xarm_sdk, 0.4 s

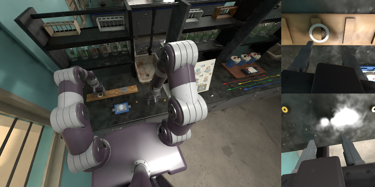R 323 -190 114, 1 0 -100, 0 -100 0, 58. L 535 218 66, -2 -1 -100, -19 -98 1, 66. Base. Camera 10 -17 778, 52 -13 -84, -24 -97 0
right.set_servo_cartesian([323.1, -189.6, 113.9, 179.8, -0.4, 0.0])
right.set_gripper_position(521)
left.set_servo_cartesian([535.0, 218.4, 65.8, 179.4, 0.9, -10.9])
left.set_gripper_position(594)
base.move(0.0, 0.0, 0.0)

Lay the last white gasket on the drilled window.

right.set_servo_cartesian([323.0, -189.4, 113.9, 179.8, -0.3, 0.0])
left.set_servo_cartesian([556.6, 239.4, 63.1, 179.7, 0.5, -0.1])
base.move(0.1, 0.0, 0.0)
